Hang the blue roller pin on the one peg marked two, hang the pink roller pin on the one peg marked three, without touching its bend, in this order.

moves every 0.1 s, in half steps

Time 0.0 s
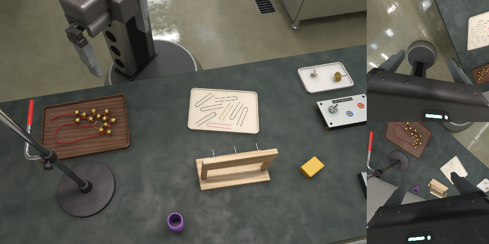C561 R472594333500600500556500583110e417499354 L546605423500600500444500417110e558504478

hold
L500498500
Re501498497 L500494500e500494500
Re503494493 L500486500e500486500
Re503488491 L500478500e500478500
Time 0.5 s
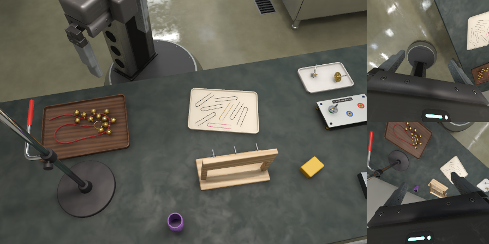C561 R472594333500600500556500583110e417499353 L546604423500600500444500417110e558503478

R498502501e505486487 L498472501e500470500
Re506484484 L498466501e500466500
Re508482483 L500460500e500460500
Re509480482 L500456500e500458500
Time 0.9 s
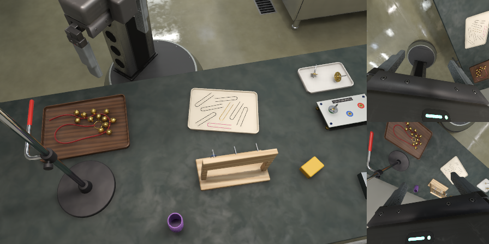C561 R472594333500600500556500583110e418496351 L546597423500600500444500417110e558497478

Re509478482 L501454502e500454500
Re509478482 L501452502e500452500
Re511478480 L501452502e500452500
Re512478482 L500454500e502454499
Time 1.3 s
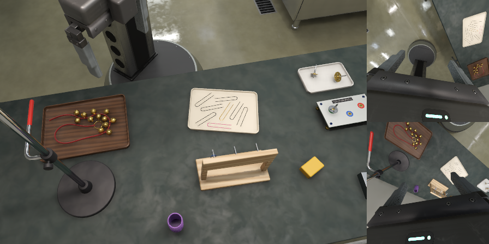C561 R472594333500600500557500582110e420491347 L546588423500600500444500417110e558488478

Re512478482 L500456500e502456499
Re511480485 L500460500e502460499
R501498502e508484487 L500464500e500464500
Re508488490 L498470501e500470500
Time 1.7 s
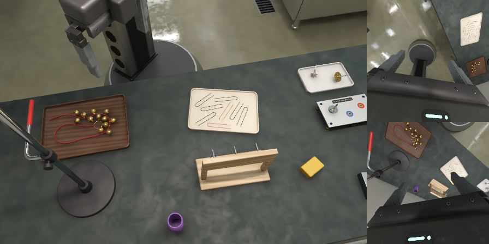C561 R472594333500600500557500583110e423488344 L546580423500600500444500417110e558480478

L498478501e500478500
R500498500 L500484500e500484500
hold
hold
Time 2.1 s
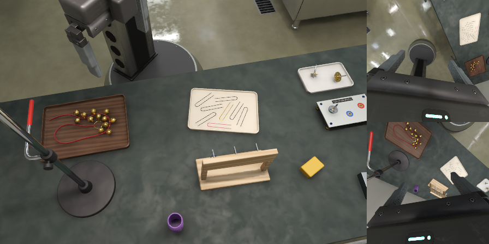C561 R472594333500600500557500582110e423486343 L546578423500600500444500417110e558477478

hold
hold
R498500497498494497493
R495504493494486492486
R491508487490474482500
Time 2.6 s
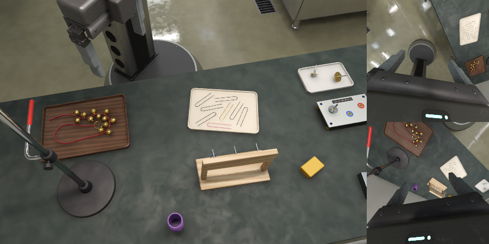C561 R472594332503600498552500586096e421487343 L546578423500600500444500417110e558477478

R488512482485464474489
R483520475480452468500
R485526474476446465486
R490538475473440465500
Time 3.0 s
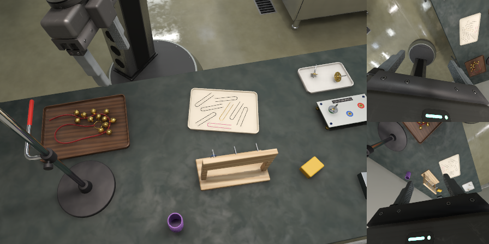C561 R469598327526596490523504597075e402497343 L546578423500600500443500417110e558477478

R501546480470440467486e386616511
R514562485466438472500 L501500502
R528570491464440479479
R537572497466448489500
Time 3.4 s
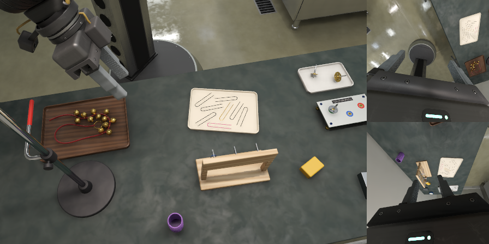C561 R472610324547587485486524596041e385518344 L546578423500600500444500417110e558477478

R539566497469458497500e480676506
R540560499471466500486
R550564502468464507500
R564576505463460516500
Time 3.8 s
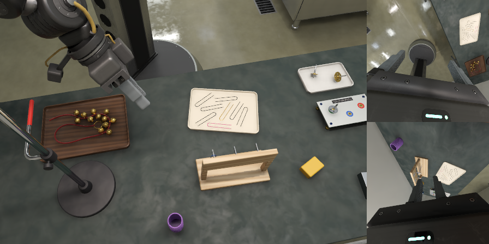C561 R480622324549585480463541583026e384550346 L546578423500600500443500418110e558477478

R582586507455458523496
R589584506451458531500
R585578504448462538500
R579566502448464541500
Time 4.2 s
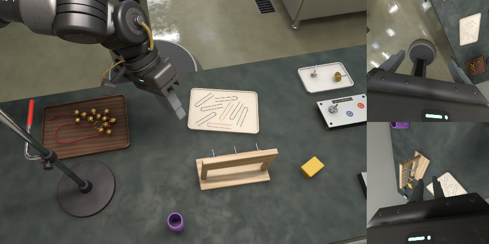C561 R497638325539585466434552554022e403577347 L546578423500600500444500417110e558477478

R568556500447466543500
R557548498446468545500
R547542494444470546500
R536538492444472546500
